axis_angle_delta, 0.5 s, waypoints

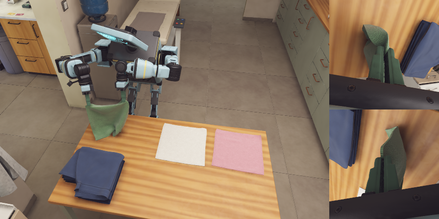R 609 -153 1049, 35 13 -93, -80 -47 -37, 3. L 538 46 1049, 37 7 -92, 92 6 38, 4. Base. Camera 1586 494 2033, -71 -13 -69, -18 98 0

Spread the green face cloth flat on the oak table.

right position: 0.0 2.4 4.2; rotation: 0.39 -0.27 -0.88 15.0; gripper: 0.1
left position: 1.6 3.1 4.3; rotation: -0.08 -0.55 0.83 11.4; gripper: 0.0
base: 0.0 0.0 0.0
